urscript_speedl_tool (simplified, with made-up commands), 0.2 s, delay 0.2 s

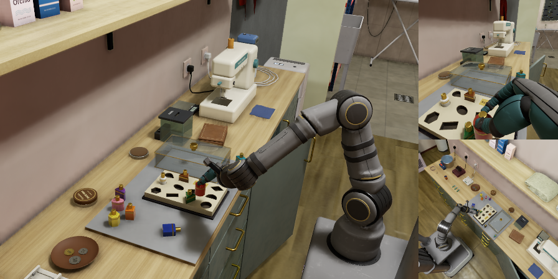R 19 716 1046, -68 70 23, 32 0 95, 2, tips 12 29 105, 13 49 105, 6 37 54. Base. Camera 845, 3 48 88, 100 -6 0

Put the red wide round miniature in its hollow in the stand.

speedl(in_tool([-0.033, 0.004, 0.028, -0.01, 0.04, 0.02]), a=5)
rq_move(255)
set_thumb([0.000, 0.000, 0.000])
set_index([0.000, 0.000, 0.000])
set_middle([0.000, 0.000, 0.000])
set_base([0.000, 0.000, 0.00])
